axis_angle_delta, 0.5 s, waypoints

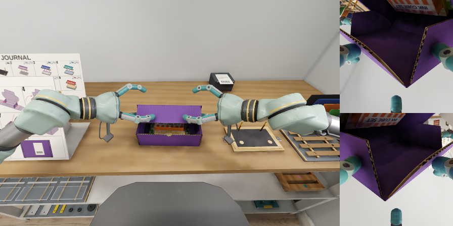R 460 -89 173, 53 75 -39, -19 56 81, 100, tips 0 -58 147, 50 29 146, -50 29 147. L 465 94 173, 49 -78 -39, 22 54 -81, 101, tips 0 59 147, 50 -30 147, -50 -29 146. Base. Head 0 43. Camera 107 0 476, 73 0 -68, 0 -100 0

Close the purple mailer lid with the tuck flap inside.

right position: -0.4 0.2 -0.6; rotation: -0.28 -0.96 -0.09 3.0; gripper: 10.0; thumb: 0.0 0.0 -0.1; index: 0.0 -0.1 0.0; middle: 0.0 0.0 0.0
left position: -0.5 -0.1 -0.6; rotation: 0.21 -0.97 0.10 2.9; gripper: 10.0; thumb: 0.0 0.0 0.0; index: 0.0 0.2 0.0; middle: 0.0 0.0 0.0
base: 0.0 0.0 0.0
